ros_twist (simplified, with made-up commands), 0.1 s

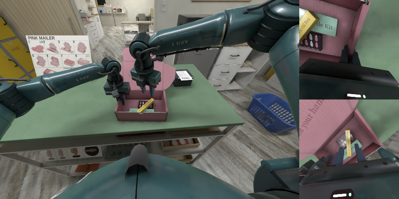R 469 -30 985, 17 -9 -98, -58 -81 -2, 34. L 499 112 895, 0 0 -100, 10 99 0, 9. Base. Head -5 44. Camera 111 -6 1286, 71 -6 -70, -9 -100 0

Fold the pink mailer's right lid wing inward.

right_twist: {linear: {x: -0.014, y: -0.087, z: 0.010}, angular: {x: 0.06, y: -0.19, z: 1.40}}
right_gripper: {position: 0.066}
left_twist: {linear: {x: 0.000, y: 0.000, z: 0.000}, angular: {x: 0.00, y: 0.00, z: 0.00}}
left_gripper: {position: 0.000}
cmd_vel: {linear: {x: 0.000, y: -0.003}, angular: {z: 0.00}}
head: {pan: 0.00, tilt: 0.00}
